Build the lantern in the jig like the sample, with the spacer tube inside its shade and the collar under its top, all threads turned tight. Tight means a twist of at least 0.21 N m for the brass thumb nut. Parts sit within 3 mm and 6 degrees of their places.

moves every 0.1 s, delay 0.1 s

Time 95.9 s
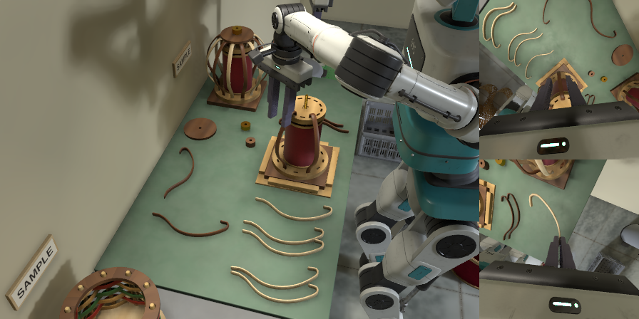C543 R559699609495597478494521597005e636642627 L522680484496600503436496576036e550601411

R490469454493481508500 L505470507510510502504
R490475451493483508500 L508472509511513503500
R489479449493484508500 L511474511514515505500
R489480449493485508500 L514474514517517506500
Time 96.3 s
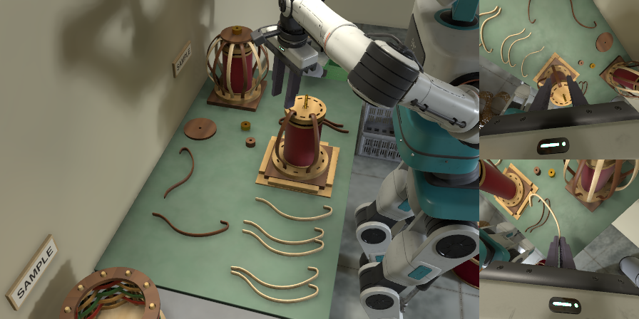C543 R554686589491594467464528589005e631640627 L525667487494598519450481585040e554602401

R489479448493485508500 L515474515518519506500e510510472
R490479449493485508500e481489498 L516474515518519506500
R490478449492485509500e480486497 L516474515517518506500
R489478449493485509500 L516475514517518506500
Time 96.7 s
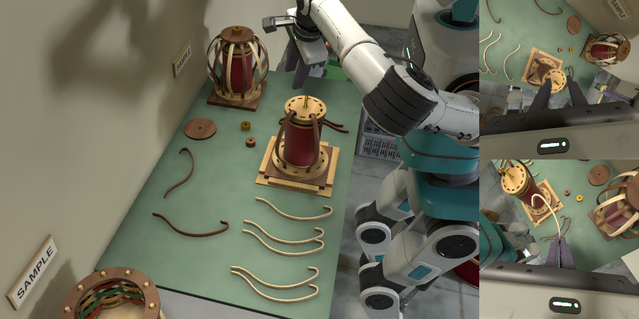C543 R550677566489589455441530575004e622635627 L531656493494588546478454586040e557607390

R490479450493484508500 L515478513515516505500
R490479449493484508500 L512482510513513504500
R490480449493485509500 L509486508510510503500
R491482448492484511500 L508489506508508503500
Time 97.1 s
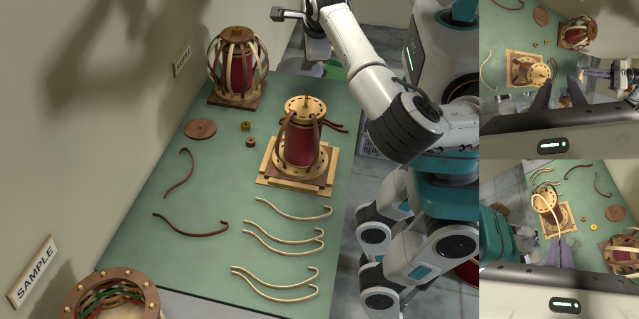C543 R545668544490583445421528555004e608630624 L537647498500576565500435576040e558613384

R491484449492483513500e475491490 L506491505506506502500
R492487451492484514500 L505493504504505501500
R494490459492487512500 L503500506502503501500
R496495473494491509500 L503511513501501500500
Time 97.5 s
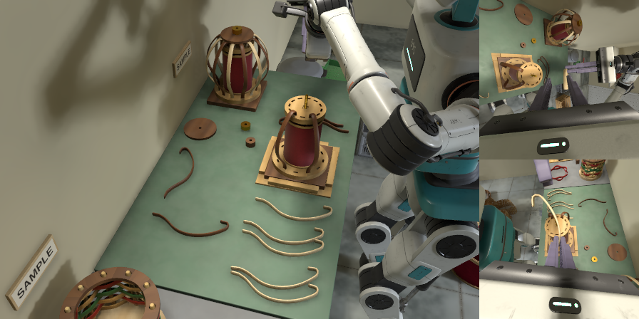C543 R541661521491574434406516531004e597628619 L540643500504571570509430571040e557615384

R498498487497495505500 L503520520
R499499495499498502500 L503524523
L502522521e491498513
L502516516
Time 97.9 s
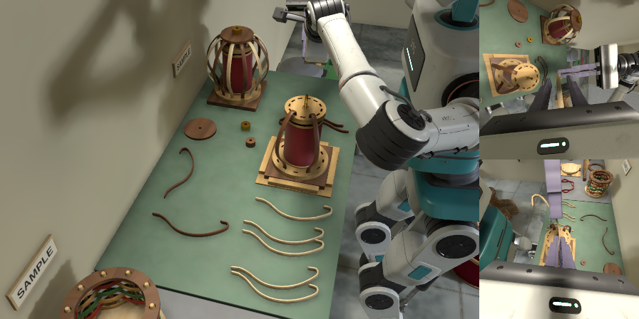C543 R541660516491571430403511524004e595628618 L541652509505571570509429570040e553616389

L501509510
L501504504
hold
hold
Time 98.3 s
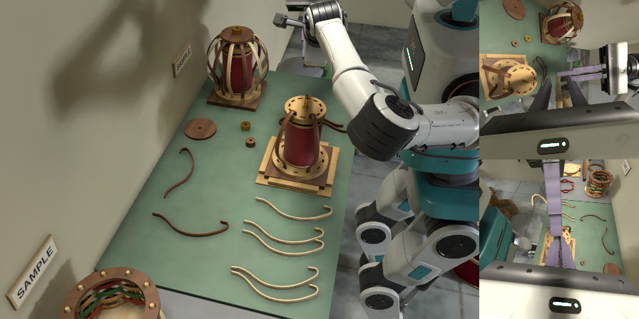C543 R541660516491571430404511524004e596628618 L542655513505571571509429570040e552615391

hold
hold
L498501500500502498500
L497502500500504497460
hold
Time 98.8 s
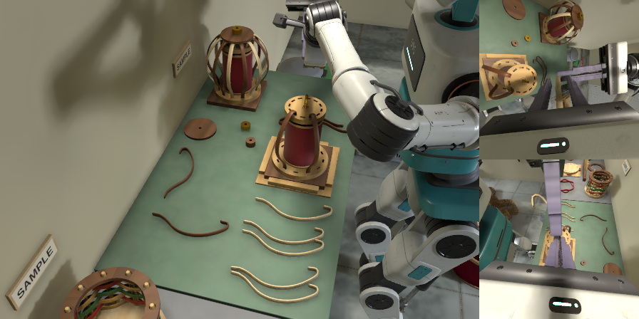C543 R541660516490571430404511524004e596628618 L541655512507571570509429570040e551617392

L500501500500501499500
hold
hold
hold
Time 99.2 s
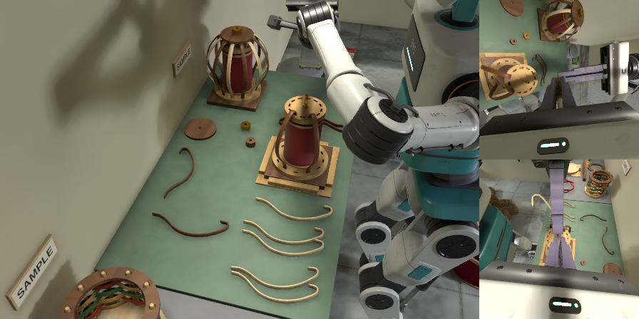C543 R541660516491571430404511524004e596628618 L541656512509570570510429570011e550618392

R500500500500500500520
hold
hold
hold
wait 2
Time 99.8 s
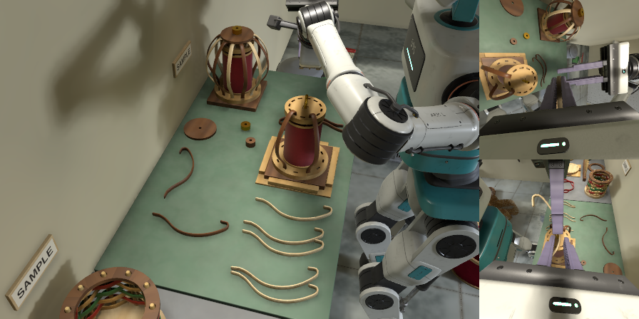C543 R541660516491571430404511524024e596628618 L541656512509570570509429570011e550618392

R500499502
R501491510
R503484519500501499497
R506493527503507494500 L498497495496496498500
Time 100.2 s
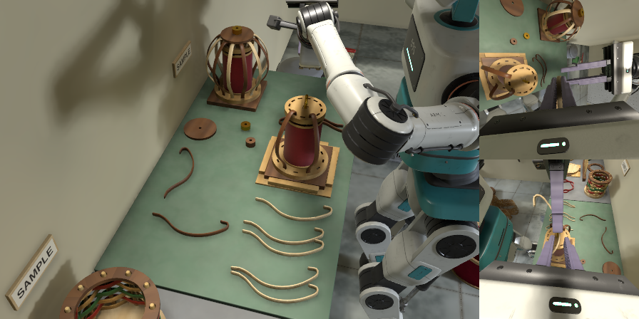C543 R541656520490571430404511525024e598628620 L541656512509570570510429570011e550618392

R508510532508515489500 L496493489490491495500
R509530531511521484500 L493489481484485492500
R510544529513525480493 L492486474479479490500
R511549528514527480500e506499502 L490484469474473489500e514457522
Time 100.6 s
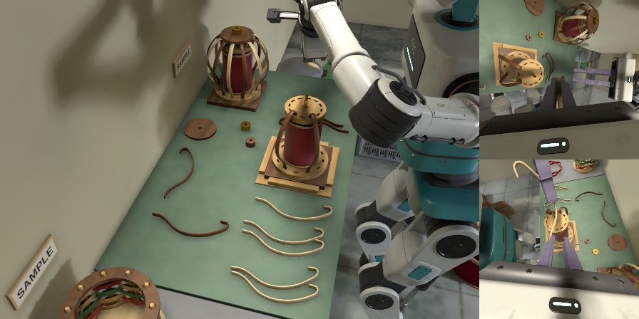C543 R545668534490582444420526554014e605629622 L538651505504584555485446583011e553607396

R511549528514528481500e504499501 L489484465471468489500e516455529
R511549528513529483500e503501501 L491487462471465492500e517461530
R511549528514530486500 L491492460473463494500e517468527
R511548527515531488500 L491499457478462496500e516477517
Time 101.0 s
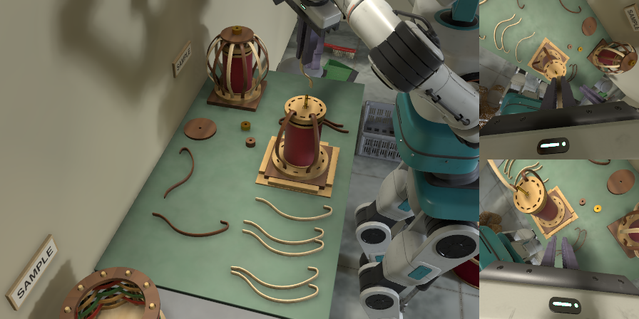C543 R550689546493594466459528587014e607629623 L534646488498599516437487577011e561590408

R510548527515531489500 L492507457483463498500e513486506
R509548525514530491500 L495523465489470499500e506495497
R509549521513528493500 L498539476494477500500
R506550515511524494500 L500550485497483500500
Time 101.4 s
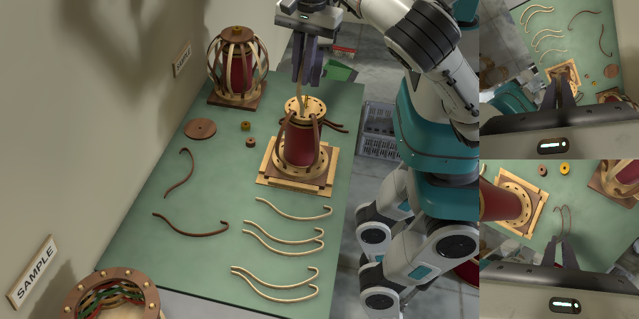C543 R554711557497599489505511599014e603631622 L531655473498600496409499541011e564587407

R504547509509519496500 L501554490499487500500
R502536505507513498500 L500555493500492500500e490512496
R501523502504507499500 L500554495501496500500e489512498
R500510500501503500500 L500552495501498500500e487514500
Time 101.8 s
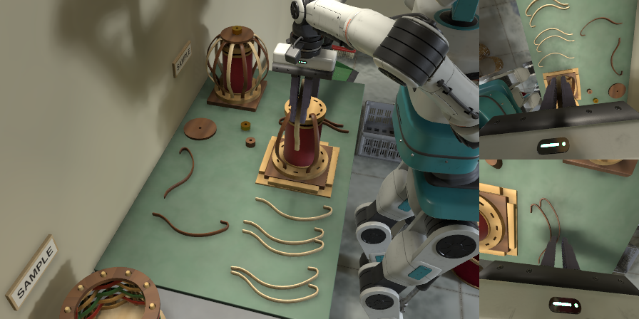C543 R556727559500600500526500597014e594635619 L531679470499600495404500528011e559593405

R500503500 L499549496e486515502
L499536497
L500522498
L500510499
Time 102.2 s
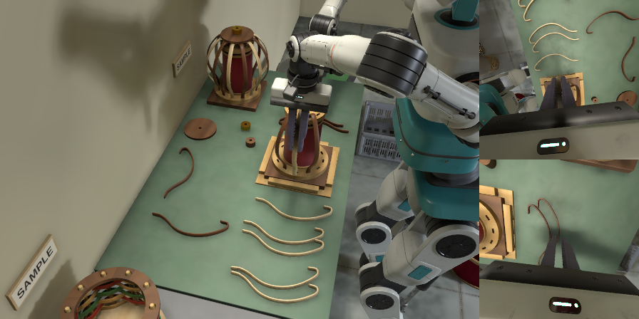C543 R556728559500600500527500596014e594635619 L531696468499600496404500527011e554598406

hold
hold
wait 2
R500509499500500500497 L501501508
R500518499500500500497 L503502515
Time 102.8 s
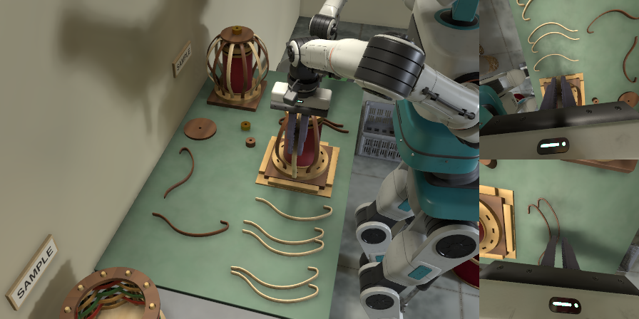C543 R555728559500600500527500596014e594636619 L531696468498600496404500527011e554598407

R501521500 L504503519499500500500
R501518500 L504503518
R501515500 L504504514
R500512499 L502505509
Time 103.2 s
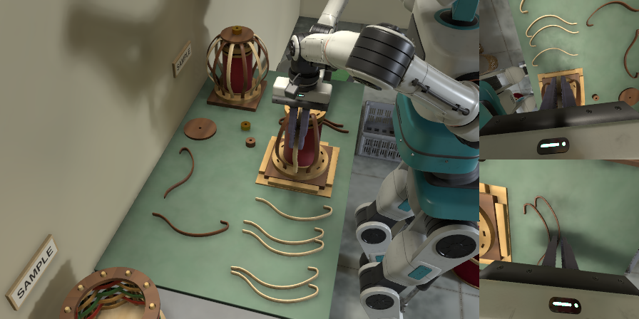C543 R556737559500600500527500596011e592640618 L533698476498600494404500527011e551598415

L501505504
R500502500 L500506501
L500508500
L500509500
